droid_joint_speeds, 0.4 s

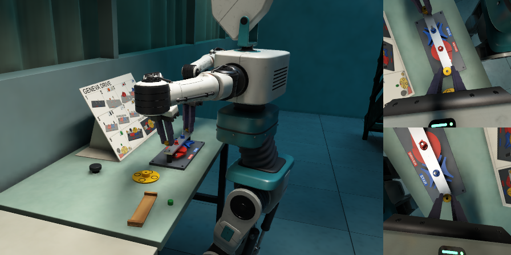R joints 94 19 -97 116 -90 83 -155, 333 -24 79, 0 0 -100, 95 -31 0, 25. L joints 95 85 -98 142 99 -71 -35, 279 219 103, 1 -34 -94, -100 -1 -1, 25. Torso joints 384. Base. Camera -387 1173 541, 48 -82 -31, -86 -51 3

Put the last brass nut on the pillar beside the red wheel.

[0.00, 0.00, 0.00, 0.00, 0.00, 0.00, 0.00, 1.00, -0.05, -0.05, -0.03, 0.05, -0.10, 0.07, 0.10, 1.00, 0.000, 0.000, 0.000, 0.000]
